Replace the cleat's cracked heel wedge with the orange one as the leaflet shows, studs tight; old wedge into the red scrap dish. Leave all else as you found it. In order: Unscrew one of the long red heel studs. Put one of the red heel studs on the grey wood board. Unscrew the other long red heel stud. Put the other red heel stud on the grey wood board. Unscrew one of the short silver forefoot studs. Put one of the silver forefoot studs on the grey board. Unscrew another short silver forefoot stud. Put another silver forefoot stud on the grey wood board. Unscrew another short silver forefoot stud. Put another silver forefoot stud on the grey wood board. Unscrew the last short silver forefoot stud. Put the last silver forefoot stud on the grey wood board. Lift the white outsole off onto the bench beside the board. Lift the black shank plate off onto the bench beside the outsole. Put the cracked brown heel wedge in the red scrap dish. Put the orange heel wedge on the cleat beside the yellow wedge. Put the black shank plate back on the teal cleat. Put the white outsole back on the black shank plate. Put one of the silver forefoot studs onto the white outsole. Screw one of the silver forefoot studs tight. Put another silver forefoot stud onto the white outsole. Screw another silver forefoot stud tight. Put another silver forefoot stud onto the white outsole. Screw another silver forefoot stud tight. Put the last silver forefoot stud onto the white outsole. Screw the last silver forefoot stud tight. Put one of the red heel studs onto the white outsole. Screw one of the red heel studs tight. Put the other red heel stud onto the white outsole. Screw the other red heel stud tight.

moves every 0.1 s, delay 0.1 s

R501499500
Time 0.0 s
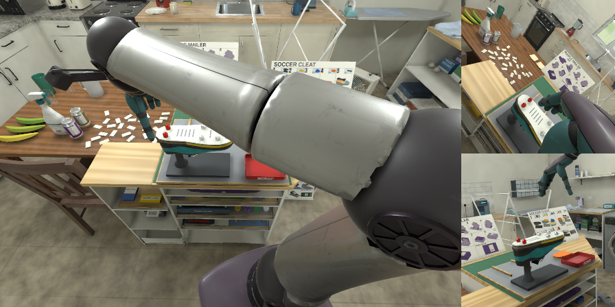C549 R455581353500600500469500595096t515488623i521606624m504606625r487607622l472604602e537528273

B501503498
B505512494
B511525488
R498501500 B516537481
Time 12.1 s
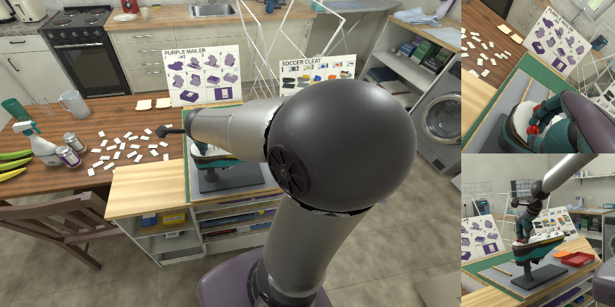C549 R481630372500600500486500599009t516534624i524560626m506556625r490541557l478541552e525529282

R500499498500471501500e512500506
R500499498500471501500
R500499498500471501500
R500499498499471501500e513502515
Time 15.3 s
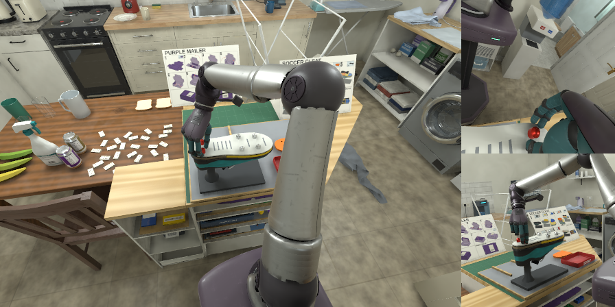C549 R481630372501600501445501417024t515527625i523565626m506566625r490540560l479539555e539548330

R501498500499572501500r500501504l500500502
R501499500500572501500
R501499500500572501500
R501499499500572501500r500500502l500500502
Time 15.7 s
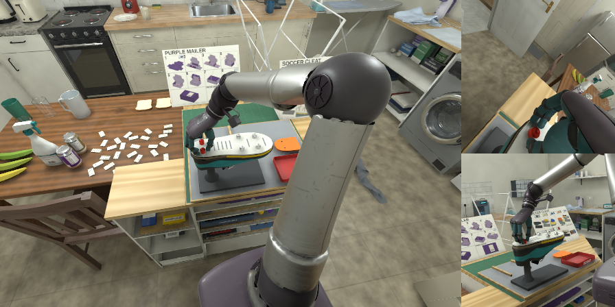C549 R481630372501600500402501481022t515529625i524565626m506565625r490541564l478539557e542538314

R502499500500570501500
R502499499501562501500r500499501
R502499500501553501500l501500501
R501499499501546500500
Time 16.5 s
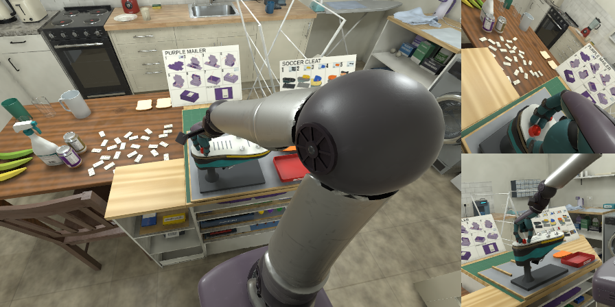C549 R481630372501600499447501585021t515529625i524565626m507564625r490540566l479539559e531529286

R500499501500531501500
R501499501500534500500e486500495
R501499501500537500500
R501498501501539500500
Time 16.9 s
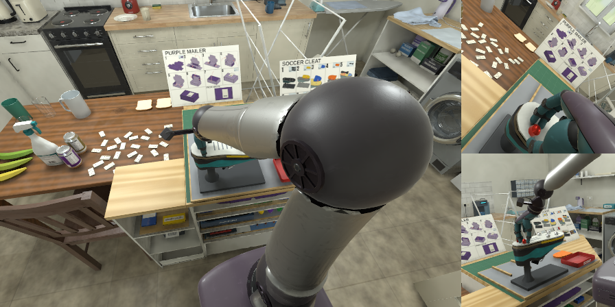C549 R481630372500600498479501598021t515529625i524565626m506564625r490540566l479539559e527529283

R501498501502544500500
R501498501501553499500e468505512
R501499501501562499500
R500499500501568499500
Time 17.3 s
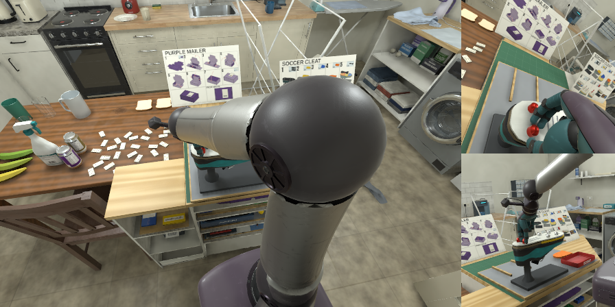C549 R481629373499600499530501595021t515529625i524565626m506565625r490540566l479539559e521529284

R500499499501570499500
R500500498500571499500
R500500498499571500500
R500501498499571500500
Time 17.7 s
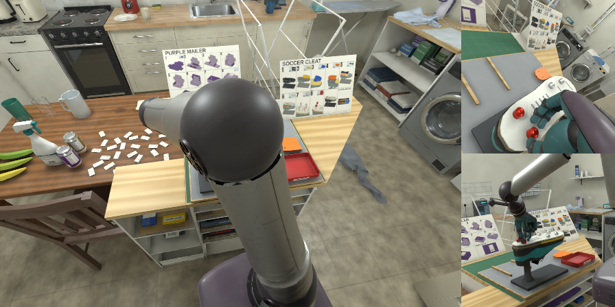C549 R482629373500600501588500547021t515529625i524565626m506565625r490540566l479539559e505534292

R500501498499571500500
R500501498499571501500
R500500498499562501500
R501500499498542501500
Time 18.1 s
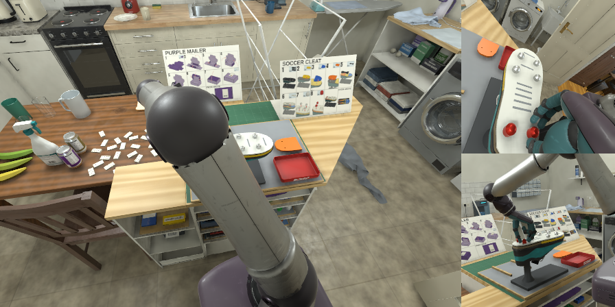C549 R482629373501600502595500470021t515529625i524565626m506565625r490540566l479539559e492543303

hold
hold
hold
R501500499
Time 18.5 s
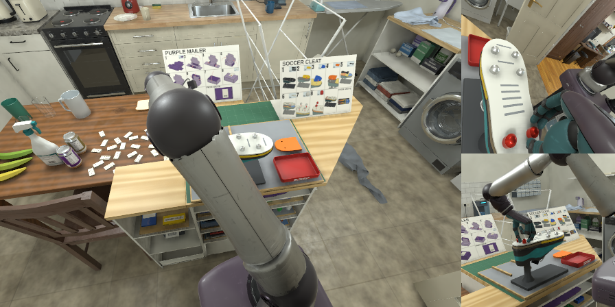C549 R481629372500600500584500446021t515529625i524565626m506565625r490540566l479539559e489547309

Rt500504500i500495500m500497500
R500501500t500506500i500494500m500495500
Ri499494500m500495500
Rt500500499i499493500m500495500
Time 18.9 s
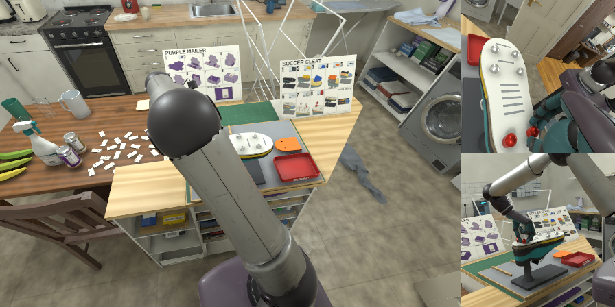C549 R481630373500600500584500445013t515532625i524560626m506561625r490540566l479539559e489548310

Ri500498499m500495500
R501500499t501503499i500497499m500499500
R501500499501499500500t501509499i499496499m500499499
R500500500501494500500t501512497i499495498m500498498r500500497l500500497
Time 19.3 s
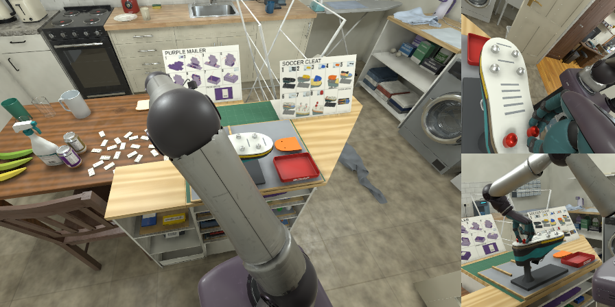C549 R481630373500600500584500445012t515532624i524559626m507559626r490540566l479539559e489548310

R501500499500488500500t501510498i499494498
R501500499500472500500r500500497
R502500499500454500500t501508498m499496498r500500497l501501498
R501499499500440500500i498494498r500500497l501501498
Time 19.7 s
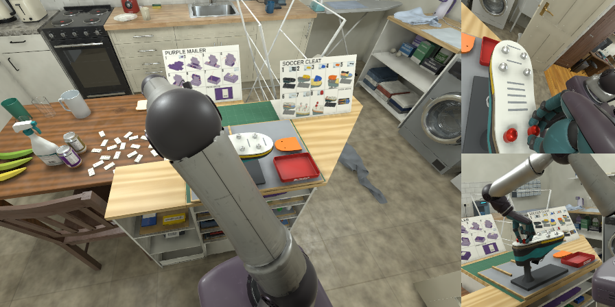C549 R481630373500600500592500462010t515534624i525559626m507559625r490540563l479539556e490546308

R501499499500433500500t501510497i498493498l501501498
R501499499500431500500t501511497m500496499r500500497l500500498
R501499499501430500500i499492497m500495498l500500498
R500499499501429500500r500501497l500500498
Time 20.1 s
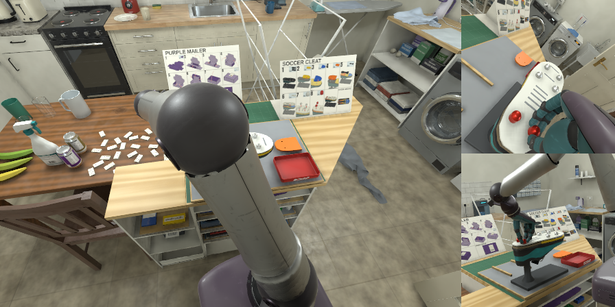C549 R481630373500600499594501534010t515534624i524559626m506559625r490540559l479540554e498538297

R500499499501429500500t501512496l500501498
R500500499501429500500i498494498
R500500498501430500500r499501499
R500499498501439500500
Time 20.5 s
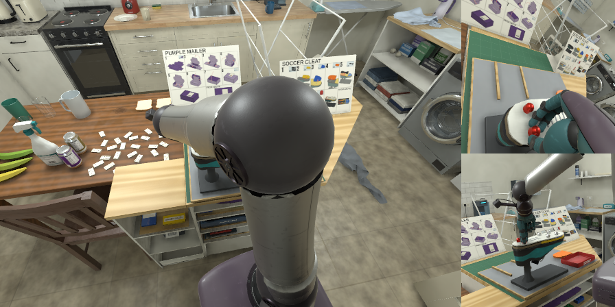C549 R481630373500600499542501591009t514534624i524558625m506558625r491541557l479541551e514531287

R500499498501451500500
R500500499501460501500r500501499l500501499e521498495
R500500499501465501500
R500500499501467501500
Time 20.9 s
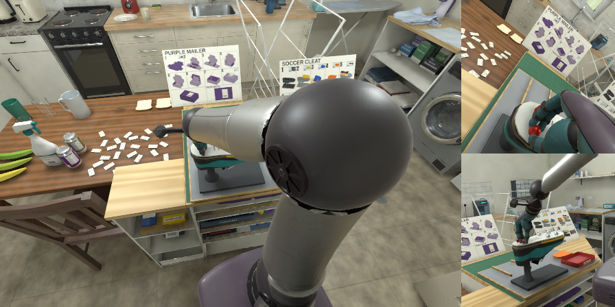C549 R481630372500600499486501599009t514535624i524559626m505559625r490542556l478542551e524529283

R500500499501469500500e514500506
R500500499500470500500
R500500499500470500500
R500500499500469501500e515501515
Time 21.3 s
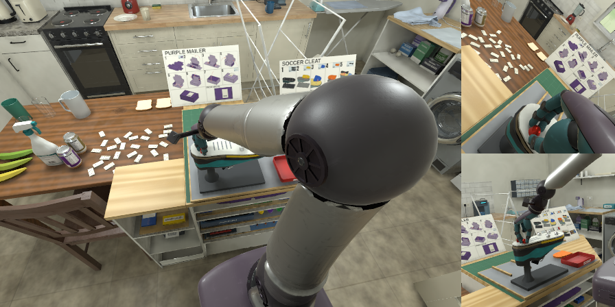C549 R481630372501600500454500589009t514535624i524558626m505559625r490542556l478542551e528529283

R500500499500466501500
R500499499500461501500
R499499499500456501500
R499499499499448501500
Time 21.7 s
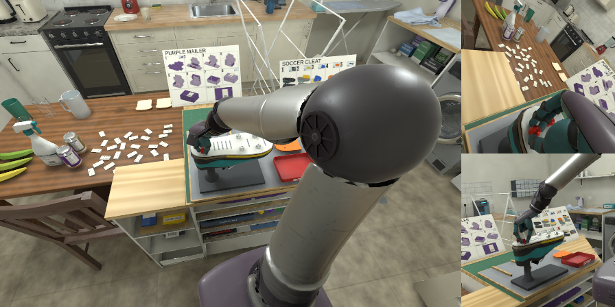C549 R481630373501600501420501560009t514534624i524558626m505559625r490542556l478542551e534530291

R499499499499440501500
R499499499499434501500
R500499498499431502500
R500500498499429501500
